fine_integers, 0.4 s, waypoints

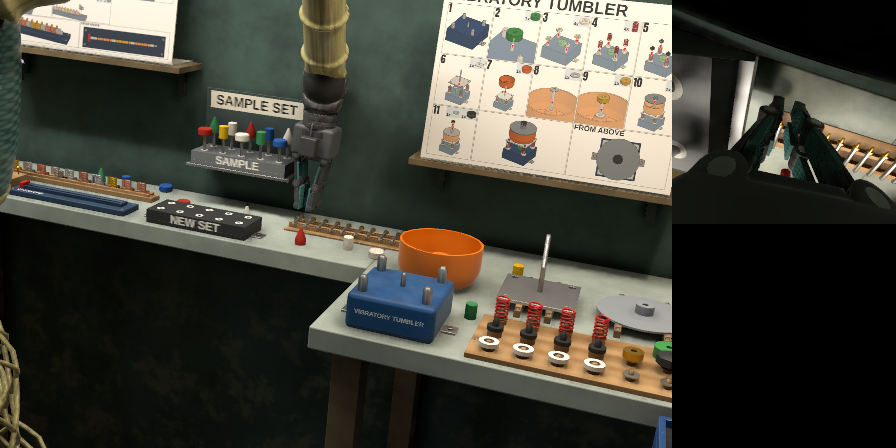R 730 26 47, -6 5 -100, 68 -73 -7, 12. Camera -30 -1448 520, 47 83 -30, 88 -47 8
72990,2559,4680,-28655,-11228,533,1229

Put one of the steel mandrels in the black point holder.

73046,2746,2974,-28654,-11230,490,1229
